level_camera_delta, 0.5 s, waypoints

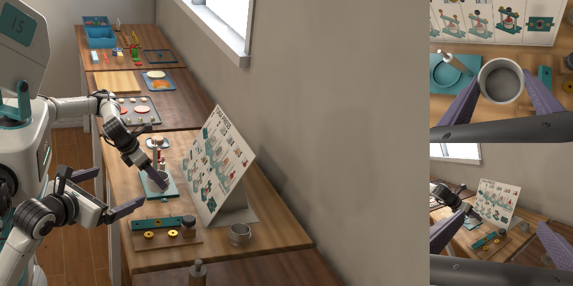R -187 671 1050, 46 23 86, 84 21 -50, 128. L -130 933 1520, 50 83 27, 48 0 -88, 72. Base. Camera 1926, 3 46 89, 100 -6 0

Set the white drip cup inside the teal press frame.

R499500497500500500500 L501500498500500500496 B498500516
